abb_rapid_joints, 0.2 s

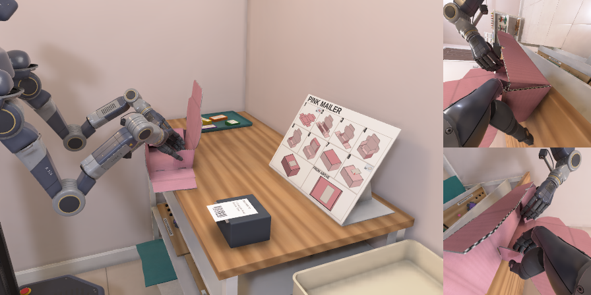R joints -7 28 4 99 30 -80 -89, 577 -85 908, 69 -7 -72, 10 99 1, 24, tips 15 29 124, 21 67 125, 4 68 125, -12 70 122, -28 73 109. L joints 27 36 -27 86 58 -79 -101, 592 140 887, 66 -9 -74, 11 99 -2, 96, tips 15 12 123, 22 -105 124, 4 -106 125, -13 -107 122, -28 -104 102. Torso joints 530. Base. Camera 300 -1234 1419, 33 86 -38, 93 -36 0
T_ROB_R: MoveAbsJ [-6.7,27.5,3.6,98.5,29.9,-79.6,-89.0], vmax, fine, tool0;
T_ROB_R: g_MoveTo 24.1;
T_ROB_R: Set_thumb [15.3,28.6,123.5];
T_ROB_R: Set_index [20.9,67.0,124.9];
T_ROB_R: Set_middle [4.0,68.4,125.0];
T_ROB_R: Set_ring [-12.4,70.4,121.8];
T_ROB_R: Set_little [-27.6,72.8,109.2];
T_ROB_L: MoveAbsJ [27.4,35.6,-27.3,85.8,58.0,-79.2,-100.6], vmax, fine, tool0;
T_ROB_L: g_MoveTo 96.0;
T_ROB_L: Set_thumb [14.8,12.0,123.1];
T_ROB_L: Set_index [21.6,-105.3,124.3];
T_ROB_L: Set_middle [3.9,-106.2,125.1];
T_ROB_L: Set_ring [-12.8,-106.7,121.5];
T_ROB_L: Set_little [-28.0,-104.2,102.3];
Set_torso [530.0];
Set_base [0.0,0.0,0.0];

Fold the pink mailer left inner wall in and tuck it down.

T_ROB_R: MoveAbsJ [-6.7,27.5,3.6,98.6,29.9,-79.7,-89.0], vmax, fine, tool0;
T_ROB_R: g_MoveTo 31.7;
T_ROB_R: Set_thumb [14.6,23.6,124.8];
T_ROB_R: Set_index [20.9,70.2,125.5];
T_ROB_R: Set_middle [4.0,70.4,125.8];
T_ROB_R: Set_ring [-12.5,70.3,121.8];
T_ROB_R: Set_little [-27.6,72.4,109.2];
T_ROB_L: Set_thumb [14.6,11.9,123.2];
T_ROB_L: Set_index [21.1,-105.3,124.4];
T_ROB_L: Set_middle [3.8,-106.3,125.0];
T_ROB_L: Set_ring [-12.7,-107.2,121.8];
T_ROB_L: Set_little [-28.2,-103.4,102.5];
